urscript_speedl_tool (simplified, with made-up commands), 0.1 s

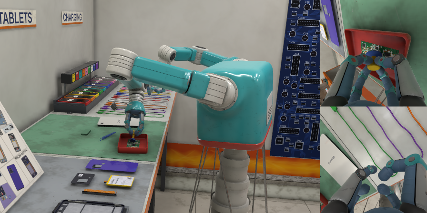R -34 388 1757, -35 94 2, 94 35 -2, 6, tips 0 0 123, 19 0 91, 0 19 91, -19 0 91. L -84 458 1345, 0 79 -62, -72 43 55, 11, tips 0 12 119, 11 0 120, 0 -13 121, -13 0 121. Base. Camera 1303, 1 25 97, 100 -4 0

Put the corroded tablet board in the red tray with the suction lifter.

right: speedl(in_tool([0.000, 0.000, 0.000, 0.00, 0.00, 0.00]), a=5)
right: rq_move(242)
right: set_thumb([0.000, 0.000, 0.000])
right: set_index([0.000, 0.000, 0.000])
right: set_middle([0.000, 0.000, 0.000])
right: set_ring([0.000, 0.000, 0.000])
left: speedl(in_tool([-0.003, -0.003, -0.037, 0.38, 0.27, -0.03]), a=5)
left: rq_move(255)
left: set_thumb([0.000, 0.000, 0.000])
left: set_index([0.000, 0.000, 0.000])
left: set_middle([0.000, 0.000, 0.000])
left: set_ring([0.000, 0.000, 0.000])
set_base([0.000, 0.000, 0.00])
